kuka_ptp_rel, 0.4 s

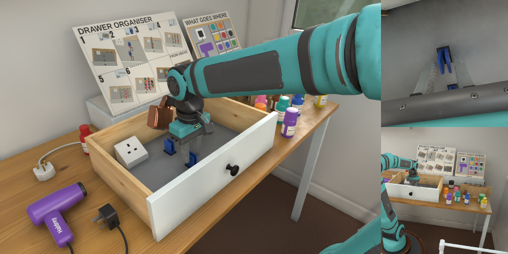R joints -21 -19 130 0 68 -7, 417 135 55, 1 0 -100, -47 88 0, 32. Base. Camera -120 281 500, 82 -22 -53, -29 -96 -4

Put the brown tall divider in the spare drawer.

PTP_REL {A1 0.15, A2 -0.71, A3 -2.24, A4 0.00, A5 2.95, A6 -0.16}
